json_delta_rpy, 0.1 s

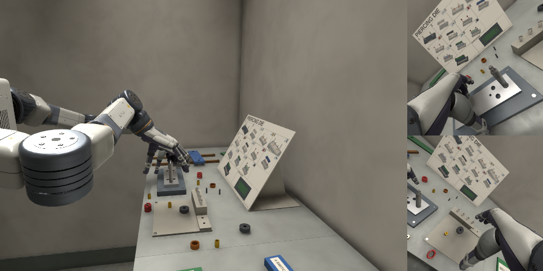R 564 17 942, 0 0 -100, 100 9 0, 96, tips 15 -12 123, 21 106 124, 4 106 125, -13 107 122, -28 104 102. L 587 288 837, 3 1 -100, -100 0 -3, 72, tips 15 12 123, 17 -106 124, 6 -44 79, -10 -40 66, -22 -39 60. Base. Camera 555 -724 1209, 16 96 -22, 99 -17 0

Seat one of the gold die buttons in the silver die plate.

{"left": {"position": {"x": 0.9, "y": -0.5, "z": 0.5}, "rotation": {"roll": 0.0, "pitch": 0.0, "yaw": -0.3}, "grip": 0.72, "thumb": {"thumb_x": 0.0, "thumb_y": -4.9, "thumb_z": 0.3}, "index": {"index_x": -0.2, "index_y": 2.5, "index_z": 0.3}, "middle": {"middle_x": 0.2, "middle_y": -0.5, "middle_z": -1.6}}}
